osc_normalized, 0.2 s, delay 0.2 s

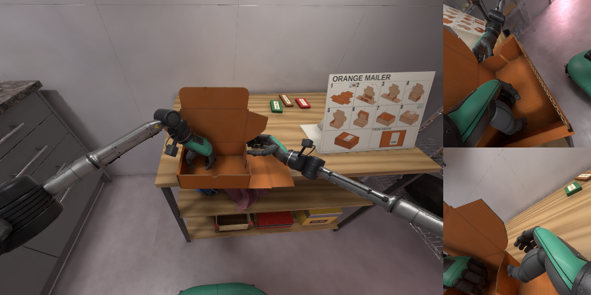R 578 -147 838, 14 97 -22, 99 -13 5, 43, tips 15 19 124, 21 77 125, 4 77 126, -13 77 122, -27 80 109. L 523 44 801, -1 16 -99, -6 99 16, 40, tips 15 -19 125, 21 -74 125, 4 -74 125, -12 -75 122, -28 -76 109. Base. Head -4 38. Camera 142 -6 1286, 70 -5 -72, -7 -100 1

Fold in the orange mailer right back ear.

[0.000, 0.016, 0.001, 0.000, 0.000, 0.000, 0.01, 0.001, -0.007, 0.003, 0.000, 0.000, 0.000, 0.000, 0.000, 0.000, 0.000, 0.000, 0.000, 0.000, 0.000, 0.000, 0.000, 0.000, 0.000, 0.000, 0.000, 0.000, -0.02, 0.000, 0.000, 0.000, -0.006, -0.002, 0.003, 0.000, 0.000, 0.000, 0.000, 0.000, 0.000, 0.000, 0.000, 0.000, 0.000, 0.000, 0.000, 0.000, 0.000]
